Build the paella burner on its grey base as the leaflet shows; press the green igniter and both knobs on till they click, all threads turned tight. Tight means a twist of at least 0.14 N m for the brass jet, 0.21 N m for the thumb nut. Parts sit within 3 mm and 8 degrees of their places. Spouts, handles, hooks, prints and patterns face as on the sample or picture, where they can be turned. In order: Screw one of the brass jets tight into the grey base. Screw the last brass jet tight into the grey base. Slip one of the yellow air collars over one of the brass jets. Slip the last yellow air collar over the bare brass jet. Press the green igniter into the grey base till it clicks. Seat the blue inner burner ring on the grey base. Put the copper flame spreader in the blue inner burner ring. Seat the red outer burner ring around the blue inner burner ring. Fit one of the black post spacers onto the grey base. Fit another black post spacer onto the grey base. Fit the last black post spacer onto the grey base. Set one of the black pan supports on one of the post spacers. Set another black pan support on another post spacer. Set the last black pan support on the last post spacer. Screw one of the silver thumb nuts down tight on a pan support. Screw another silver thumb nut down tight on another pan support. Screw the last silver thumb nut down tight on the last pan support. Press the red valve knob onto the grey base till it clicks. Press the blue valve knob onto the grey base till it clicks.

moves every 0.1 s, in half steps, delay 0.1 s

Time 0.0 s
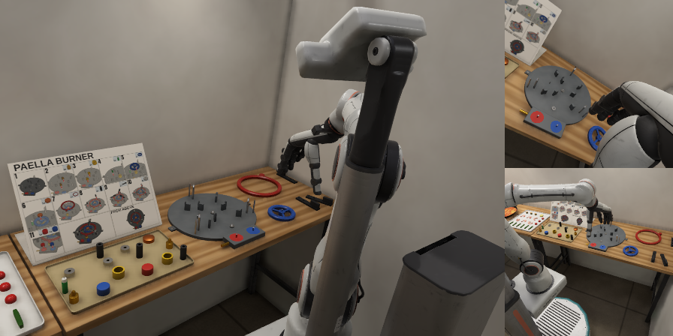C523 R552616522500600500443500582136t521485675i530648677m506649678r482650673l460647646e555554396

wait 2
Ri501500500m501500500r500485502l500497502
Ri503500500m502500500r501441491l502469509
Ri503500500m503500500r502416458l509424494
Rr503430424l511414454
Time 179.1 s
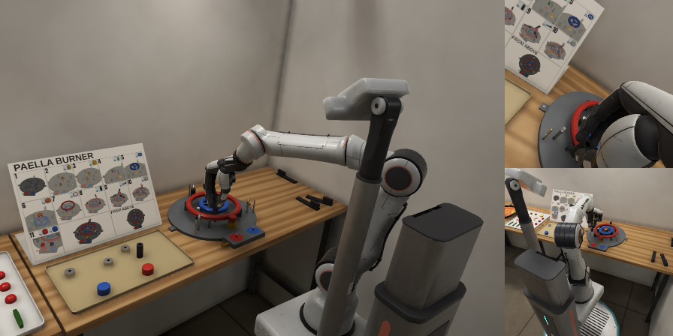C523 R491654544498600499438500579008t522552676i534580678m509581678r486560580l469560572e604581466

R560502587502522498500
R562500587502520498500
R562500587502518498500
R564500586502516498500
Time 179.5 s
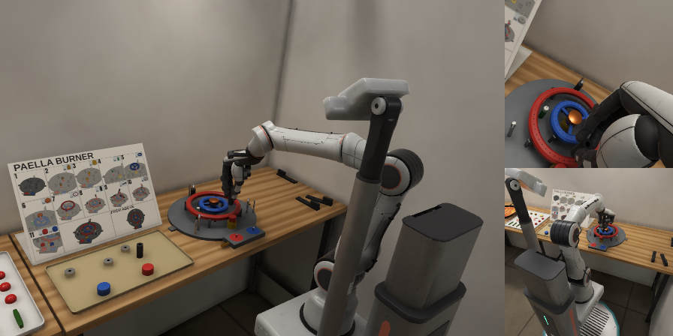C523 R504654563499600499452500588008t522552676i534580678m509581678r486560580l469560572e599580464

R560502581504514500500
R555500571504514500500
R544502558502512498500
R530504539t503516495m499491496r500501499
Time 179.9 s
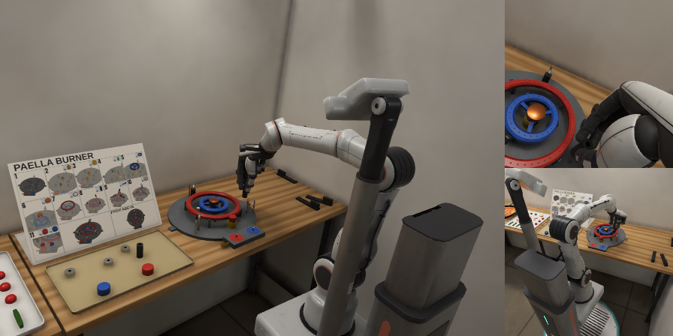C523 R517654580499600500462500592008t522552676i534580678m509581678r486560580l469560572e593579466

R516510521502504498500
R507506507
hold
R502500500502500500500
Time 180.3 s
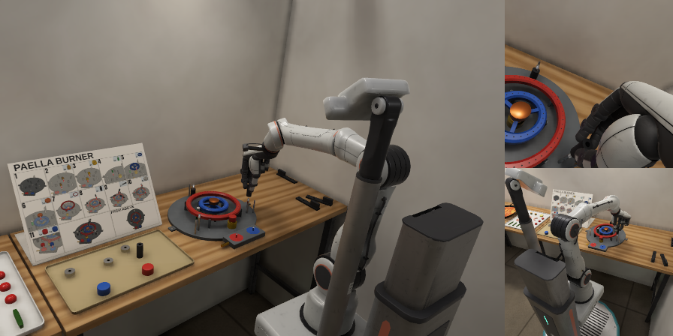C523 R519656583499600500464500593007t523552676i534580678m509580677r486561579l469560572e592579467

hold
hold
R502502500502500502500
R502506498504500502500
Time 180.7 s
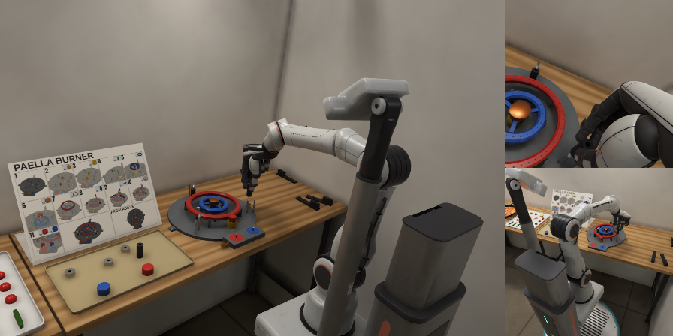C523 R519656583499600501463498593007t523552676i534580678m509580677r486561579l469560572e592579467

R504508496504500504500
R502510498504500504500
R504512498504500504500
R502510500502500502500
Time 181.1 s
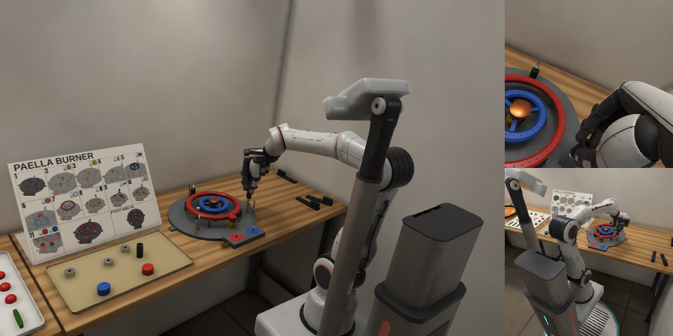C523 R519658583497600504463495593007t523552676i534580678m509580677r486561579l469560572e593579465

R502508500
hold
hold
R500500498
